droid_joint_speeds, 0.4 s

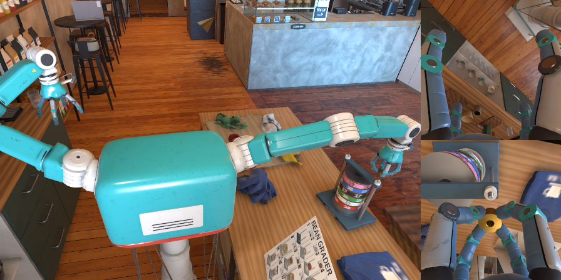R joints 62 128 -120 48 -36 78 -44, -20 -841 329, 1 2 -100, -79 62 0, 20, tips 0 -18 120, 17 0 120, 0 16 119, -17 0 120. L joints 101 92 -60 108 -57 115 -42, 333 374 522, 0 0 -100, 0 -100 0, 126, tips 0 73 123, 73 0 123, 0 -73 123, -73 0 123. Torso joints 597. Base. Camera -685 9 1073, 79 -17 -59, -20 -98 2

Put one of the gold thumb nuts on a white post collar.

[0.05, -0.04, -0.10, -0.06, 0.04, -0.01, -0.04, 0.96, 0.000, 0.000, 0.000, 0.000, 0.000, 0.000, 0.000, 0.000, 0.000, 0.000, 0.000, 0.000, 0.00, 0.00, 0.00, 0.00, 0.00, 0.00, 0.00, 0.00, 0.000, 0.000, 0.000, 0.000, 0.000, 0.000, 0.000, 0.000, 0.000, 0.000, 0.000, 0.000, 0.000, 0.000, 0.000, 0.000]
